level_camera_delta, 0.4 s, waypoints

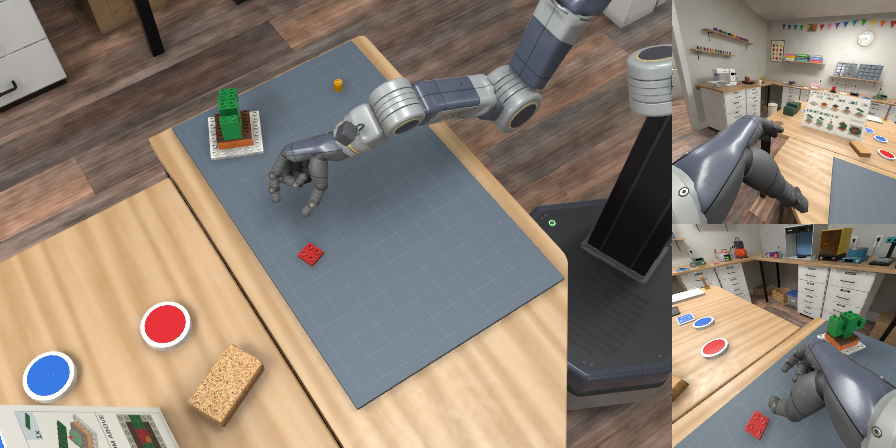R -113 1040 680, -32 77 -55, -86 0 50, 26, tips 15 18 124, 15 75 125, 6 43 74, -10 40 66, -21 39 59. L 406 839 479, -76 64 -4, 21 30 93, 96, tips 15 12 123, 21 -106 124, 4 -106 125, -13 -107 122, -28 -104 102. Base. Camera 1125, -3 85 52, 100 4 0

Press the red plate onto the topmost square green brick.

R526526454502516498499t500500500i500500500m500500499r500500500l500500500 L500500500500500500500 B500500500
